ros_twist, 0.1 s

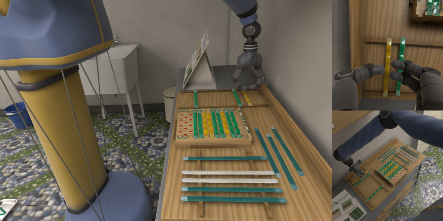R 787 252 68, 3 -11 -99, -97 -25 0, 14, tips 0 -19 159, 15 18 160, -15 18 160. Base. Camera 797 -789 499, -34 82 -46, 94 34 -9

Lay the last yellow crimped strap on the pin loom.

twist: {linear: {x: -0.001, y: -0.001, z: -0.071}, angular: {x: 0.00, y: 0.00, z: 0.00}}
gripper: {position: 0.014}
thumb: {thumb_x: 0.000, thumb_y: 0.000, thumb_z: 0.000}
index: {index_x: 0.000, index_y: 0.000, index_z: 0.000}
middle: {middle_x: 0.000, middle_y: 0.000, middle_z: 0.000}
cmd_vel: {linear: {x: 0.000, y: 0.000}, angular: {z: 0.00}}
